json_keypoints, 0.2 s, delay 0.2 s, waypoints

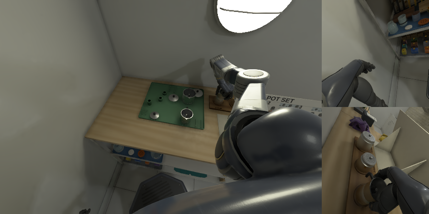R 415 -631 883, 0 0 -100, -92 -39 0, 45, tips 7 14 123, 26 74 125, 5 74 125, -11 44 56, -22 41 51. L 140 363 602, 0 0 -100, -100 -10 0, 96, tips 15 12 123, 21 -106 124, 4 -106 125, -13 -107 122, -28 -104 102. Base. Camera 99 -31 1459, 55 -25 -80, -41 -91 0
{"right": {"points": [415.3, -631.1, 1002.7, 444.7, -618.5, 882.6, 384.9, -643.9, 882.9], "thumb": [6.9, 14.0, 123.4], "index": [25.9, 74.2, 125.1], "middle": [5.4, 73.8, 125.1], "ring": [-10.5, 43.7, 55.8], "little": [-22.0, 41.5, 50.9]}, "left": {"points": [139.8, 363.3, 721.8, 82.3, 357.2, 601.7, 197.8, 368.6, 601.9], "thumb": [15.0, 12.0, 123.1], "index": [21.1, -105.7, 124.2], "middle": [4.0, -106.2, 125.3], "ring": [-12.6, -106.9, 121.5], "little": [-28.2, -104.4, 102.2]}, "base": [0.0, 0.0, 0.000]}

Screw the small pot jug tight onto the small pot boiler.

{"right": {"points": [415.4, -631.4, 1000.7, 449.0, -616.7, 880.5, 380.3, -646.2, 880.9], "thumb": [7.6, 8.2, 123.4], "index": [26.1, 80.0, 125.1], "middle": [4.9, 79.5, 125.2], "ring": [-10.7, 43.7, 55.4], "little": [-21.6, 41.5, 51.1]}, "left": {"points": [139.7, 363.6, 721.3, 82.1, 358.1, 601.3, 197.6, 368.6, 601.4]}, "base": [-0.2, -0.2, 0.000]}
